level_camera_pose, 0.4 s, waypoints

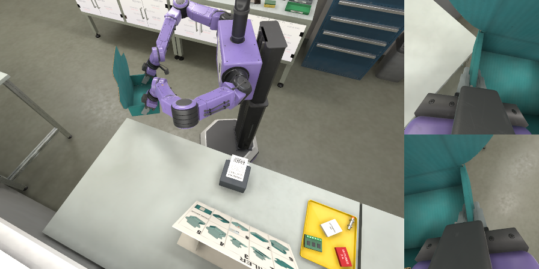R -374 888 921, -57 81 -9, -15 0 99, 13. L -341 889 688, -57 82 -9, -15 0 99, 13. Base. Camera 958, -2 86 51, 100 2 0
R406722480443581491485500599013 L415722422443582491485500599013 B500500500

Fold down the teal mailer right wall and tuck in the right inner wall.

R406722480443582491485500599004 L414723422443582492485500599004 B501500532
